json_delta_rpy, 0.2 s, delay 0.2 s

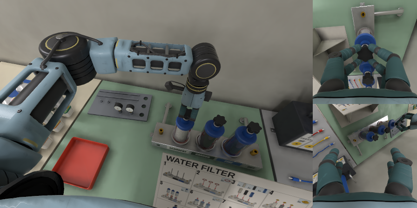R 375 -436 1254, 12 47 -88, 34 81 48, 112, tips 19 -66 131, 19 66 131, -19 66 131, -19 -66 131. L 434 -23 1066, 0 0 -100, 100 -9 0, 14, tips 20 14 129, 19 -15 130, -19 -15 129, -19 16 130. Base. Head 14 53. Camera 125 15 1503, 58 15 -80, 25 -97 0

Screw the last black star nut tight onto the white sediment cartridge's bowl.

{"left": {"position": {"x": -0.8, "y": -0.7, "z": 0.8}, "rotation": {"roll": 0.2, "pitch": -0.3, "yaw": -20.6}, "grip": 0.00}}
